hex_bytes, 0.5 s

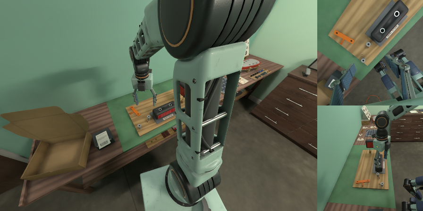R -78 456 443, 0 100 0, 100 0 -7, 91. Base. Camera 698, 0 74 68, 100 0 0

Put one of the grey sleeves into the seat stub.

9057F3B387F77F8C7DADA800800800
